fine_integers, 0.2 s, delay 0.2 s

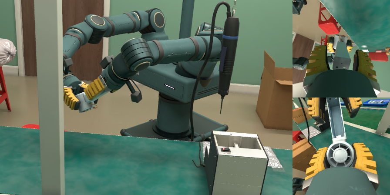R 697 219 135, -6 95 -31, 100 7 0, 52. L 692 289 195, 7 -68 -73, 99 11 0, 62. Camera 1327 1143 615, -64 -67 -38, -74 67 7
69715,21883,13500,-13757,-14754,-10076,5178,69171,28925,19458,16647,18620,-6686,6154

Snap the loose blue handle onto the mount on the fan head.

69718,21882,13513,-13756,-14753,-10077,4198,69135,28998,19461,16667,18610,-6630,1755
